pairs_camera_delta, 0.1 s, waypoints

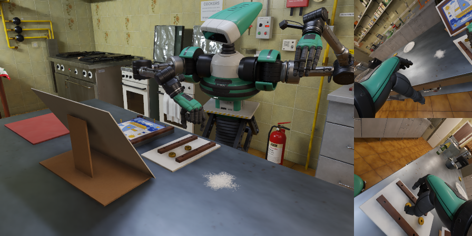R 63 33 1021, 5 95 32, 88 11 -47, 36, tips 15 11 124, 15 82 126, 6 43 74, -10 40 66, -21 39 59. L 414 -153 899, -7 98 20, 49 -15 86, 96, tips 15 12 123, 21 -106 124, 4 -106 125, -13 -107 122, -28 -104 102. Base. Camera 468, -1 -94 -34

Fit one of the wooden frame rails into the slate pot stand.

R: position x=-1 y=+0 z=+1 rotation rx=-0.1 ry=-0.2 rz=-0.4 grip=+1 thumb thumb_x=+1 thumb_y=+0 thumb_z=+0 index index_x=+0 index_y=+0 index_z=+0 middle middle_x=+0 middle_y=+0 middle_z=+0 ring ring_x=+0 ring_y=+0 ring_z=+0 little little_x=+0 little_y=+0 little_z=+0 | L: position x=-1 y=-2 z=+0 rotation rx=+0.7 ry=-0.2 rz=-0.4 | base forward=+9 left=+33 turn_left=-2.4
